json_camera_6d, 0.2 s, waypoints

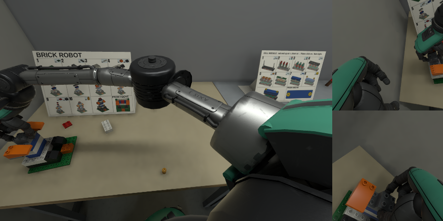R -463 86 406, -4 72 70, -97 13 -19, 15, tips 15 26 124, 18 66 126, 7 45 63, -10 43 56, -22 41 51. L -487 72 167, -4 72 69, 63 56 -54, 21, tips 15 -21 124, 15 -72 125, 7 -43 74, -10 -40 66, -22 -39 60. Base. Head -34 40. Camera 489, 5 -72 -69
{"right": {"position": [-0.463, 0.086, 0.406], "rotation": [0.229, 0.686, -0.691, -0.972, 0.128, -0.195], "gripper": 0.015, "thumb": [0.015, 0.026, 0.124], "index": [0.018, 0.066, 0.126], "middle": [0.007, 0.045, 0.063], "ring": [-0.010, 0.043, 0.056], "little": [-0.022, 0.041, 0.051]}, "left": {"position": [-0.487, 0.072, 0.167], "rotation": [0.776, -0.414, 0.476, 0.629, 0.556, -0.543], "gripper": 0.021, "thumb": [0.015, -0.021, 0.124], "index": [0.015, -0.072, 0.125], "middle": [0.007, -0.043, 0.074], "ring": [-0.010, -0.040, 0.066], "little": [-0.022, -0.039, 0.060]}, "base": [0.000, 0.000, 0.000], "head": [-0.601, 0.697]}

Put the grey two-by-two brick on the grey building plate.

{"right": {"position": [-0.464, 0.086, 0.405], "rotation": [0.229, 0.686, -0.690, -0.972, 0.129, -0.195], "gripper": 0.000, "thumb": [0.018, 0.053, 0.115], "index": [0.020, 0.039, 0.115], "middle": [0.007, 0.045, 0.063], "ring": [-0.010, 0.043, 0.056], "little": [-0.021, 0.041, 0.051]}, "left": {"position": [-0.488, 0.072, 0.168], "rotation": [0.776, -0.414, 0.475, 0.629, 0.556, -0.544], "gripper": 0.021, "thumb": [0.015, -0.022, 0.124], "index": [0.015, -0.072, 0.125], "middle": [0.007, -0.043, 0.075], "ring": [-0.010, -0.040, 0.065], "little": [-0.021, -0.039, 0.060]}, "base": [0.000, 0.000, 0.000], "head": [-0.599, 0.697]}
